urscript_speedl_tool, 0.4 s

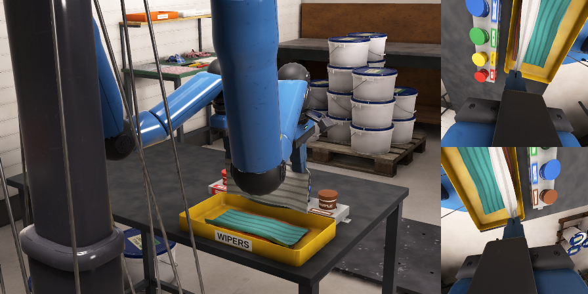R 179 446 1262, 10 99 14, 59 -17 79, 2. L 20 447 1379, 10 98 14, -59 17 -79, 2. Base. Camera 1485, -1 30 96, 100 3 0

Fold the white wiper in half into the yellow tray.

speedl(in_tool([0.001, 0.001, 0.004, 0.00, 0.00, 0.00]), a=5) # right
rq_move(255) # right
speedl(in_tool([0.000, -0.001, 0.006, 0.00, 0.00, 0.00]), a=5) # left
rq_move(253) # left
set_base([0.000, -0.001, -0.001])
